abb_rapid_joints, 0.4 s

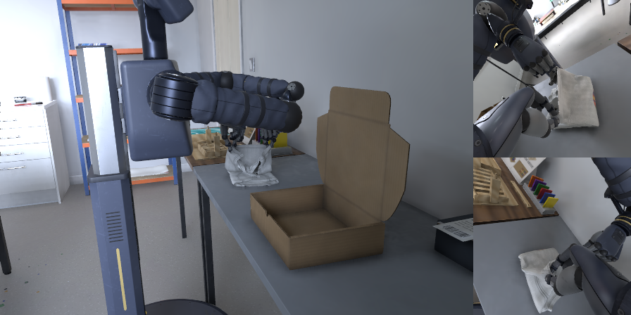R joints 76 -8 -90 118 42 -101 91, 311 162 124, -1 -1 -100, 89 46 -1, 0, tips 16 41 123, 17 54 124, 7 45 62, -10 43 56, -22 42 51. L joints 90 33 -96 85 124 -99 -113, 459 147 125, 0 0 -100, 97 25 0, 0, tips 17 -41 123, 18 -55 124, 7 -45 63, -10 -43 56, -22 -42 51. Torso joints 636. Base. Camera -38 -1119 433, 27 93 -25, 96 -28 -4
T_ROB_R: MoveAbsJ [76.1,-7.6,-89.7,118.1,41.8,-101.3,91.1], vmax, fine, tool0;
T_ROB_R: g_MoveTo 0.0;
T_ROB_R: Set_thumb [15.7,41.2,122.6];
T_ROB_R: Set_index [17.1,53.8,123.6];
T_ROB_R: Set_middle [6.7,45.2,62.5];
T_ROB_R: Set_ring [-10.4,42.9,55.8];
T_ROB_R: Set_little [-21.6,41.6,50.9];
T_ROB_L: MoveAbsJ [90.0,33.1,-96.4,85.1,124.3,-98.7,-112.7], vmax, fine, tool0;
T_ROB_L: g_MoveTo 0.0;
T_ROB_L: Set_thumb [16.8,-40.7,123.1];
T_ROB_L: Set_index [18.3,-54.7,123.8];
T_ROB_L: Set_middle [6.6,-44.9,62.5];
T_ROB_L: Set_ring [-10.4,-43.2,55.7];
T_ROB_L: Set_little [-22.1,-41.8,50.8];
Set_torso [636.2];
Set_base [0.0,0.0,0.0];

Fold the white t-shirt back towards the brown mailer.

T_ROB_R: MoveAbsJ [81.4,-9.7,-89.0,114.9,46.1,-96.1,88.3], vmax, fine, tool0;
T_ROB_R: Set_thumb [19.5,70.0,107.6];
T_ROB_R: Set_index [21.9,26.7,108.2];
T_ROB_R: Set_middle [6.6,44.5,63.3];
T_ROB_R: Set_ring [-10.6,43.2,55.5];
T_ROB_R: Set_little [-20.9,41.3,51.2];
T_ROB_L: MoveAbsJ [91.6,35.1,-95.8,85.0,125.1,-102.1,-114.8], vmax, fine, tool0;
T_ROB_L: Set_thumb [18.2,-61.5,113.9];
T_ROB_L: Set_index [20.3,-36.3,114.5];
T_ROB_L: Set_middle [6.6,-44.6,63.1];
T_ROB_L: Set_ring [-10.6,-43.5,55.5];
T_ROB_L: Set_little [-21.7,-41.7,50.8];
Set_torso [637.5];
